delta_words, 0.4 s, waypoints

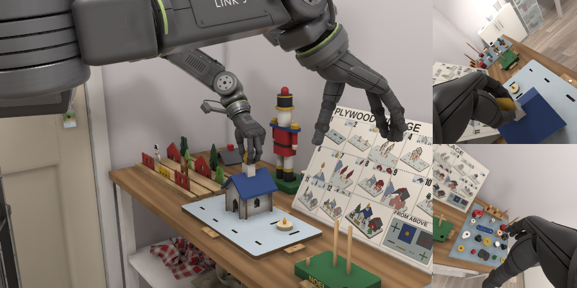R 175 163 602, 0 100 0, 98 0 21, 81, tips 13 -10 103, 18 89 104, 3 90 105, -11 90 102, -24 88 86. L 67 365 1149, 0 100 -4, -53 3 85, 16, tips 12 -26 104, 20 -53 105, 5 -55 104, -8 -36 47, -18 -35 43. Base. Camera 1280, -1 27 96, 100 4 0

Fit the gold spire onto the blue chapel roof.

R right 1 away 1 L down 3 tipaway 0 open 4t500502500i500498500m500497500r500500500l501501501 B500500500
